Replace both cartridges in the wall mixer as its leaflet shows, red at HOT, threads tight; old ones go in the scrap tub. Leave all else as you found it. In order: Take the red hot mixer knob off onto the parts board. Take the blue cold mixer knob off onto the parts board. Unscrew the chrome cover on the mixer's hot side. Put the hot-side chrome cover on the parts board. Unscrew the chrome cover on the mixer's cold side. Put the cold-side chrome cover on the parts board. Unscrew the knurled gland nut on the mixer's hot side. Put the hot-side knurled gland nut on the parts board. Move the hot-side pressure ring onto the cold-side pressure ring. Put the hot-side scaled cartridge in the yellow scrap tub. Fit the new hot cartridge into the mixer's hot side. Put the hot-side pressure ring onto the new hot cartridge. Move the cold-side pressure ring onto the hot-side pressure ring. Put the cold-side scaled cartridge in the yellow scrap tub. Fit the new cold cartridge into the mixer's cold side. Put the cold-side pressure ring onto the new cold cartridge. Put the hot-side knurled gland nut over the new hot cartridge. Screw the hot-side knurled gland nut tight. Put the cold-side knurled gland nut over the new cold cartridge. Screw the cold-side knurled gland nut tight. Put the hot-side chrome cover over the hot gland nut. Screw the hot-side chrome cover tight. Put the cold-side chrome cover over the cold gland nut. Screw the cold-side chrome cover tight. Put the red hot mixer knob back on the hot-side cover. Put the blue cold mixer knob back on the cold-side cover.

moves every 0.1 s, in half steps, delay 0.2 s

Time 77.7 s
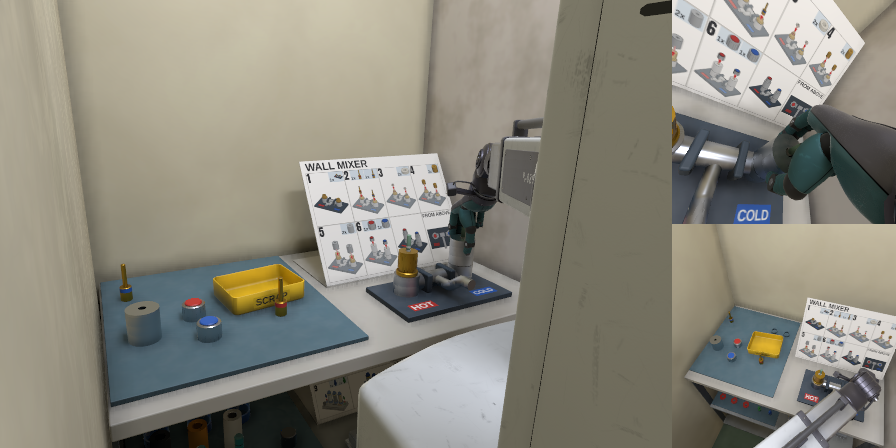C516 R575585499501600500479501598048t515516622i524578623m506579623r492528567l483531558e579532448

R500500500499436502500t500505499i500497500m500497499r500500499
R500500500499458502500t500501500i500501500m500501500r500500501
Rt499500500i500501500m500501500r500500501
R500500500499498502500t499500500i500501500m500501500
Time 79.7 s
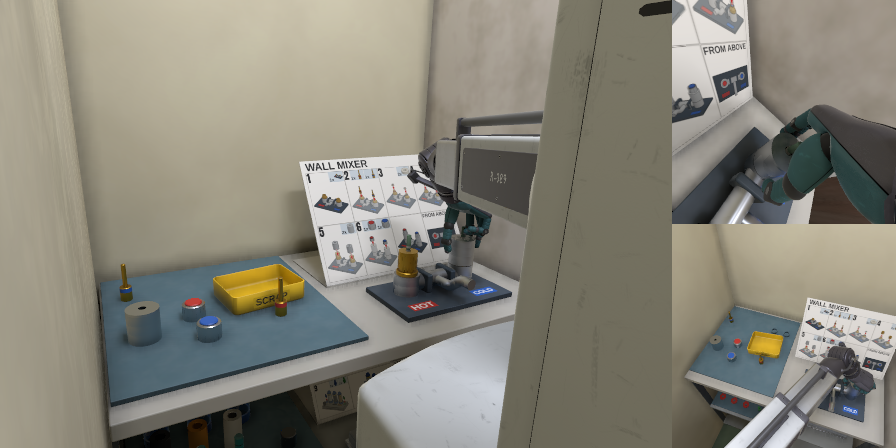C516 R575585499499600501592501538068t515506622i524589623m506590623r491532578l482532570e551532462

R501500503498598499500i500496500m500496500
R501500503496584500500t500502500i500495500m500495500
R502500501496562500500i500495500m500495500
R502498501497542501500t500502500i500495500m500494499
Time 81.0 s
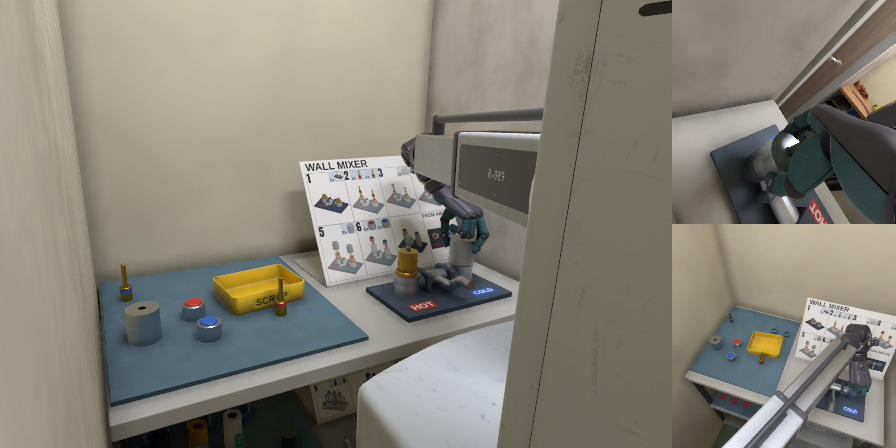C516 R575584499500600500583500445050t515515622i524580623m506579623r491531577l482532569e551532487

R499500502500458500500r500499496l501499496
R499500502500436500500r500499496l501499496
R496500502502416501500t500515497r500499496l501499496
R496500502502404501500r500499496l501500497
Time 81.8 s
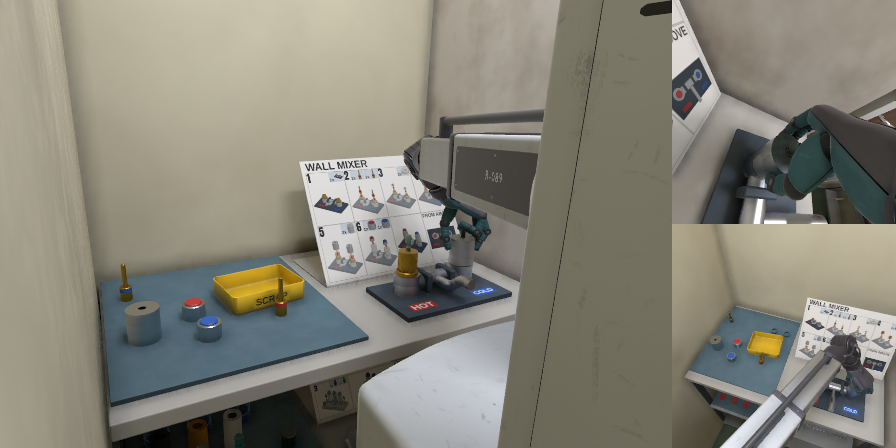C516 R575584499500600499597501525048t515515622i524579623m506579623r492529569l484530560e551532465

R497500498502394501500
R498500499502394501500t502513498m500489498r500500496
R498500499502394501500
R499500497502394501500
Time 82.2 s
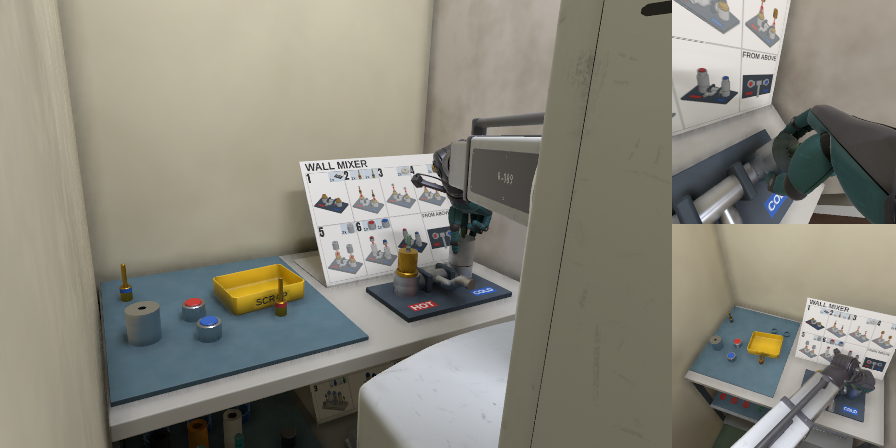C516 R575585499500600499553501585048t514516622i524579623m506579623r492529566l483531557e562532450

R499500497501394503500
R499500497501396503500
R500498500501404503500
R500498500501414503500t501512498i499493500m500491498
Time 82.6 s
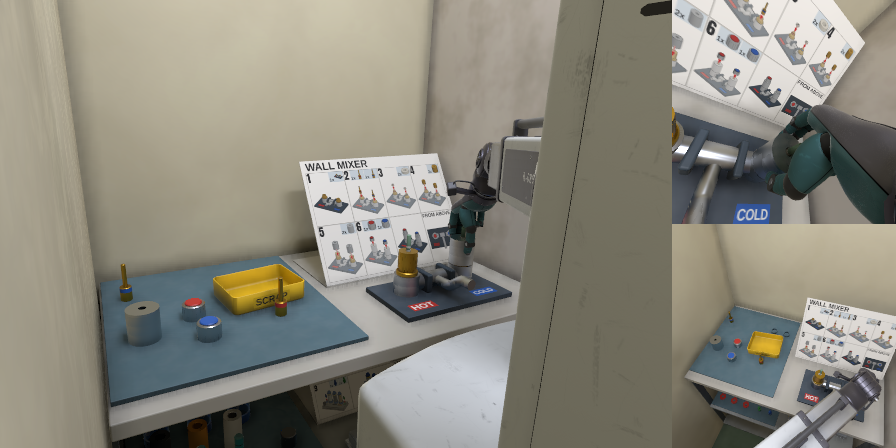C516 R575585499501600499470501595048t515515622i524579623m506579623r492529565l483531557e583532451

R498498499501436503500t500505499i500497500m500496499r500500499
R500500500499458502500t500501500i500501500m500501500r500500501
R500500500t499500500i500501500m500501500r499500500
R500500500499498502500t500499500i500501500m500501500r500500499
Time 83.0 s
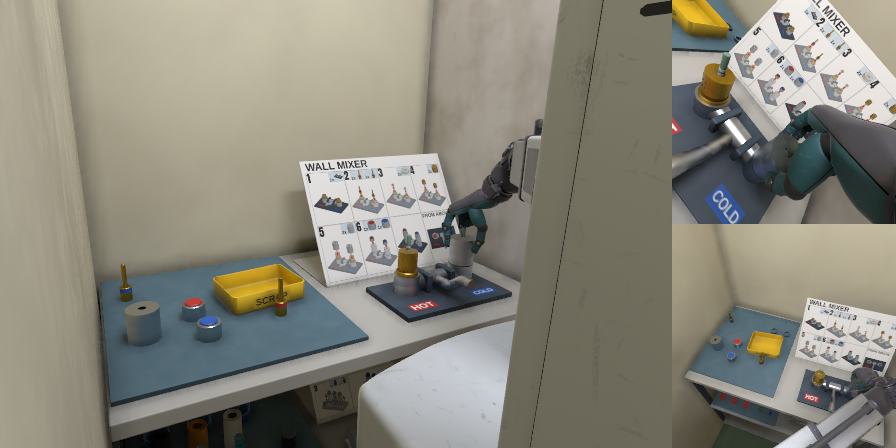C516 R575584499501600501425500566049t515515622i524579623m505579623r492529565l483531557e592532460

R498500499499512502500i500501500m500501500r500500499
R499500502499524502500t500498500i500502500m500502500
R499500502500542500500t500494500i500506500m500507500r500500502l500500502
R499500502500564500500t500492500i500508500m501509500r499501505l500500506
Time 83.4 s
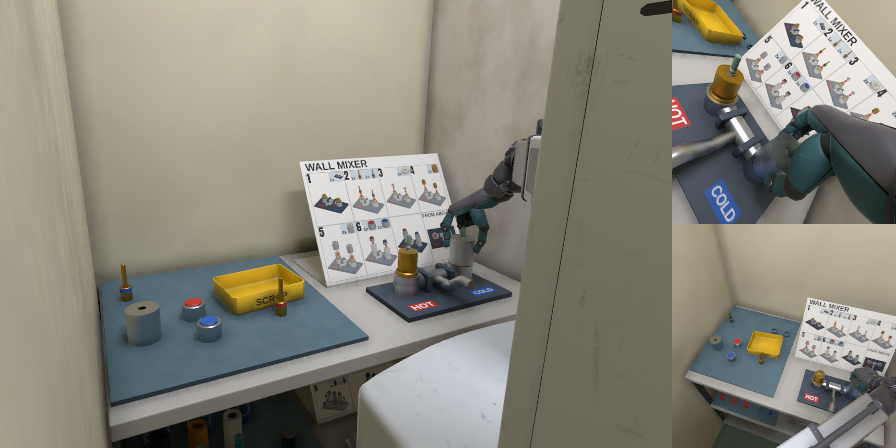C516 R575584499500600500424500565052t515513622i524580623m505581623r492528565l483531557e592532460

R497500501500584500500t500494500m501507500r499501505l500499507
R496500502500598500500m501503499l499501507
R496500502501602498500r500501503l500500504
R498500503501604498500r500501503
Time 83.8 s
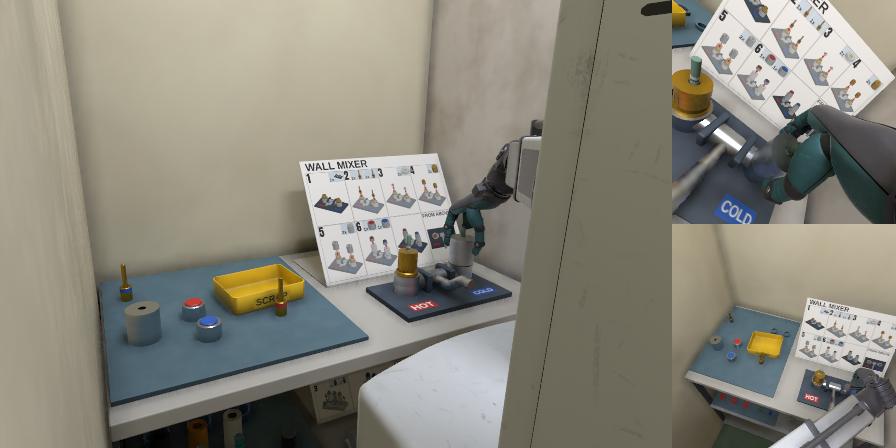C516 R575584499499600499466500594068t515506622i524588623m506589623r492529571l483530562e581532449

R498500503501606498500r500501503l500501502
R498500503499606497500r500501503l500501502
R500498504499606497500r500501503l500501502
R501498506499606497500r500501503l500501502
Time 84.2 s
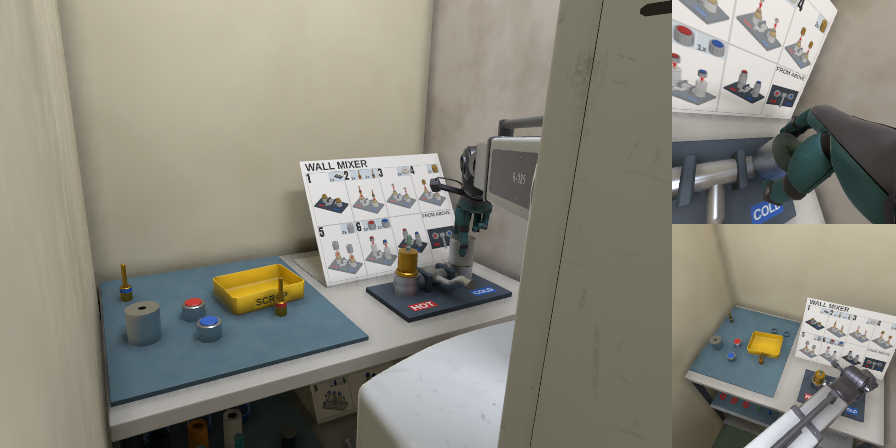C516 R575585499498600499540501592068t515506622i524589623m507589623r492530574l482531566e564532448

R500500504499606497500l500501504
R500500504499606497500t500502500i500498500m500499500
R501500503498606496500t500505500i500494500m500495500
R502500504497606498500t500505500i500494500
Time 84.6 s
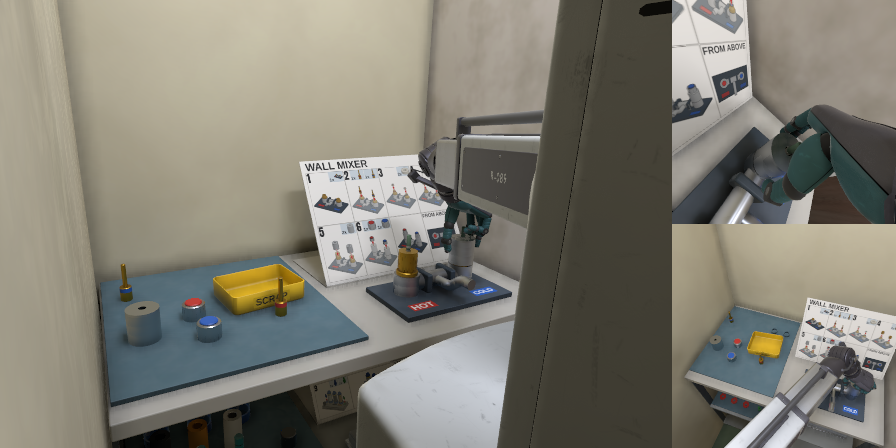C516 R575584499498600500588501547068t515506622i524589623m507589623r492531577l482532568e554532458

R501500503498596499500t500504500i500494500m500495500
R501500503497584501500i500494500m500495500
R502500501497564501500t500502500i500494500m500495500
R502498501497542501500t500502500i500494500m500495500
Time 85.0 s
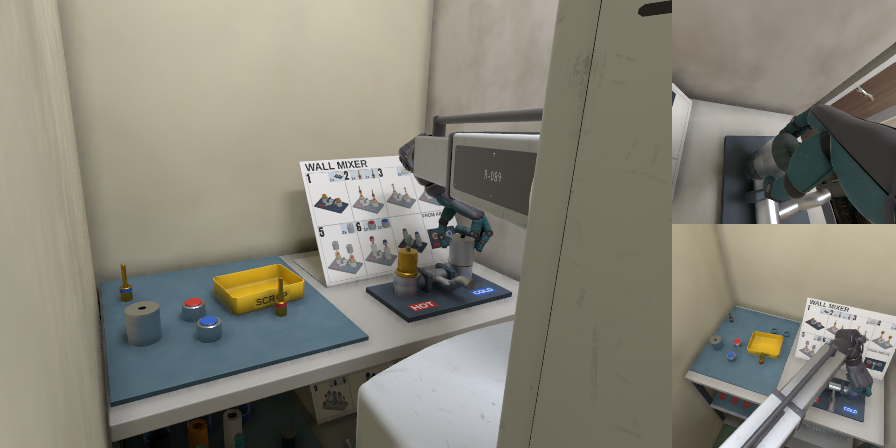C516 R575584499500600501595501468058t515510622i524582623m507584623r492532578l482532570e549532481

R500498500498520499500t500503500i499500500m500495500
R497500501498502499500t500504500m500501500
R497500501498488499500t500504500m500501500
R499500502499478502500t500504500
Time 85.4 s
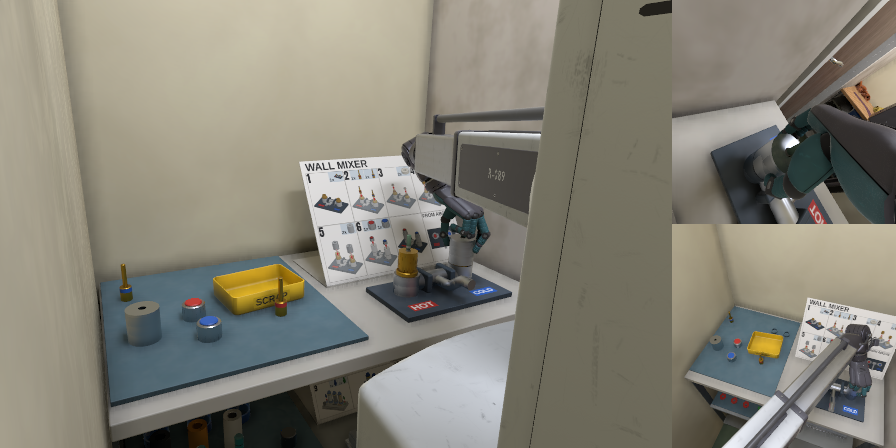C516 R576584499500600501583500445051t515513622i524579623m507580623r492532578l482532570e551532486

R499500502499458502500t500502500i500497500m500498500
R499500502500436500500t500507499i500494500m500494499r500499497l501499499
R498500499501416498500t500513498i500491500m499492499r500499496l501499496
R497500501501402498500t500514497i500491500m499492499l502499496
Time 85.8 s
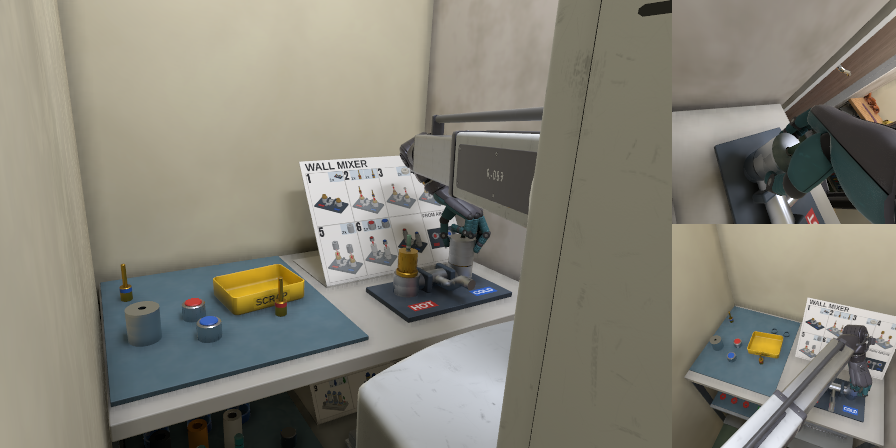C516 R575584500500600500592500460051t516515622i523581623m507582623r492532578l482532570e550532483

R496498500500396500500t500515497m500492499r500499496l502499496
R497498498502394501500i499491499r500499496l502500496
R498500499503394499500r500499496l501499496
R498500499503394499500r500499496l501499496
